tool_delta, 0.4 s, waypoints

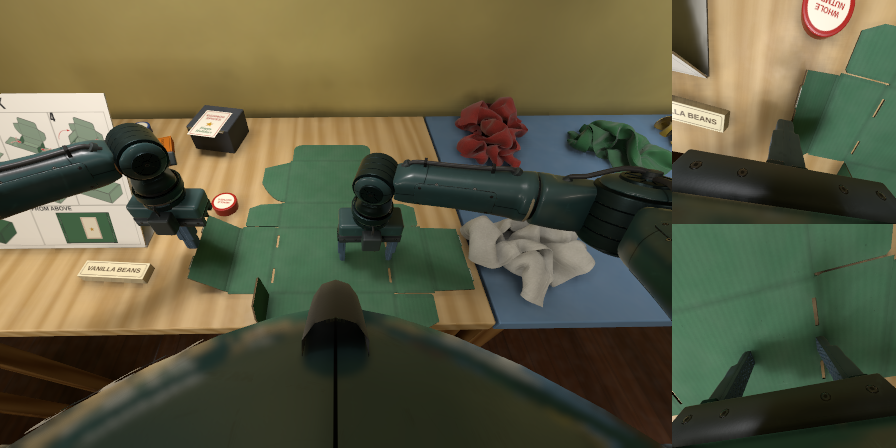R 61 513 326, 0 100 0, 100 0 1, 84. L -276 463 322, -2 100 -2, 100 2 1, 0. Base. Head 0 52. Camera 528, 0 79 62, 100 0 0

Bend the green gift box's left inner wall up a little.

R498500511500499500500 L503546475499500500500 B500500500 E500499
